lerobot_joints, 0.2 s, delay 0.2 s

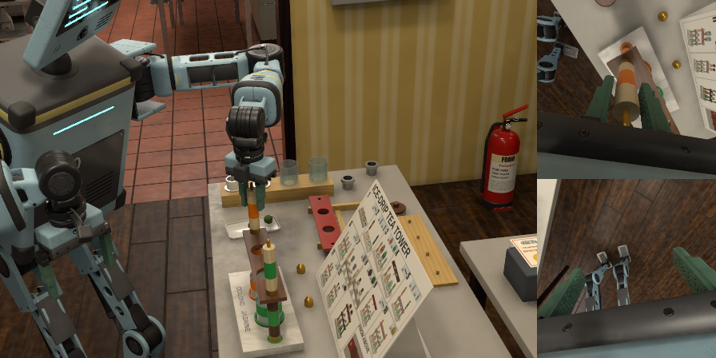R joints 116 58 -85 118 -82 98 -114, 419 -270 317, 0 0 -100, -10 -100 0, 110. L joints 113 47 -95 114 -90 86 -20, 444 205 235, 0 0 -100, 100 6 0, 32. Torso joints 458. Base. Camera 1336 -854 1055, -55 69 -48, 80 60 -6
{"right_j1.pos": 116.3, "right_j2.pos": 58.4, "right_j3.pos": -84.6, "right_j4.pos": 118.3, "right_j5.pos": -82.1, "right_j6.pos": 97.8, "right_j7.pos": -113.9, "right_grip.pos": 100, "left_j1.pos": 112.5, "left_j2.pos": 46.8, "left_j3.pos": -95.0, "left_j4.pos": 113.5, "left_j5.pos": -89.8, "left_j6.pos": 86.4, "left_j7.pos": -19.7, "left_grip.pos": 29, "t1.pos": 457.8, "forward.pos": 0.0, "left.pos": 0.0, "turn_left.pos": 0.0}

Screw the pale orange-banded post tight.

{"right_j1.pos": 116.0, "right_j2.pos": 58.4, "right_j3.pos": -84.8, "right_j4.pos": 118.2, "right_j5.pos": -82.3, "right_j6.pos": 97.6, "right_j7.pos": -114.0, "right_grip.pos": 100, "left_j1.pos": 112.5, "left_j2.pos": 46.6, "left_j3.pos": -95.5, "left_j4.pos": 113.2, "left_j5.pos": -89.6, "left_j6.pos": 86.2, "left_j7.pos": 30.6, "left_grip.pos": 29, "t1.pos": 458.8, "forward.pos": 0.0, "left.pos": 0.0, "turn_left.pos": 0.0}
